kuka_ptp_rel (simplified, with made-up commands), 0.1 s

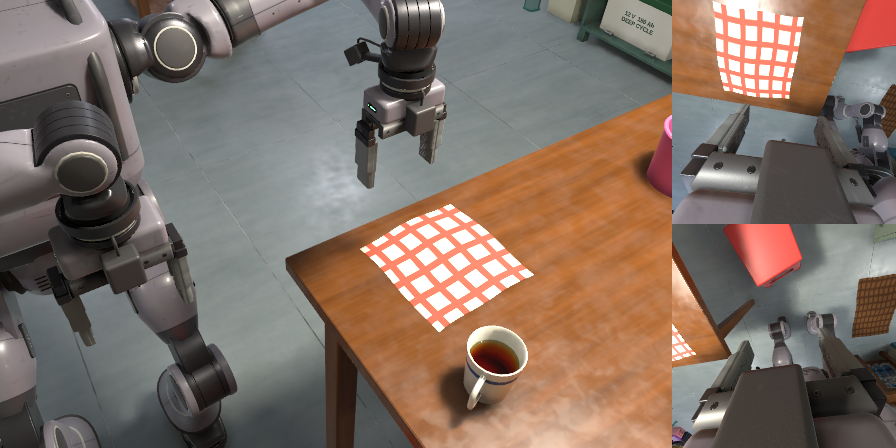R joints 105 -5 -85 75 -76 97 -99, 396 74 223, 0 0 -100, 0 -100 0, 94. L joints 24 101 -12 112 105 -98 20, 320 464 203, 0 0 -100, 0 -100 0, 94. Torso joints 271. Camera 842 49 735, -61 37 -70, 51 86 0

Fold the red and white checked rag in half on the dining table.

L: PTP_REL {A1 -1.05, A2 -1.64, A3 -1.57, A4 -3.16, A5 -2.41, A6 1.53, A7 -2.64}
L: GRIP(83.0)
